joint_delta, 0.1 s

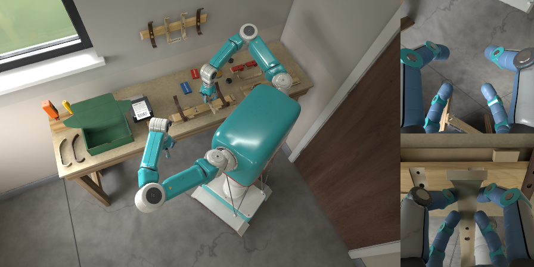R joints 99 47 -88 116 -79 75 70, 365 -103 95, -3 2 -100, -96 -29 3, 28, tips 0 -20 122, 20 0 122, 0 21 122, -21 0 122. L joints 93 98 -70 136 -64 90 -56, 295 330 205, 0 0 -100, -42 -91 0, 56, tips 0 34 123, 35 0 123, 0 -35 123, -34 0 123. Torso joints 427. Base. Camera -170 663 1363, 29 -38 -88, -78 -62 1

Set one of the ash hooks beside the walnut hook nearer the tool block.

R498492500484500501491485t500519490i472500483m500472482r527500482 L500500500500500500499499t500500500i501500500m500500500r500500500 B500500500
